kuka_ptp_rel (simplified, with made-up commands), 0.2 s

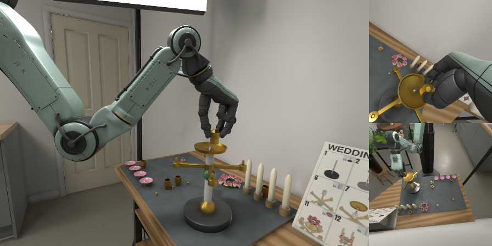R joints 31 25 115 16 -105 -17, 597 -229 1155, 0 0 -100, 100 -10 0, 21, tips 20 34 149, 31 74 150, 8 75 150, -14 51 67. Torso joints 783. Base. Camera 211 -643 1277, 55 82 -18, 83 -55 3

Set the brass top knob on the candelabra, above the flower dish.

PTP_REL {A1 0.22, A2 -0.05, A3 -0.09, A4 0.16, A5 0.10, A6 -0.14}
GRIP(6.6)
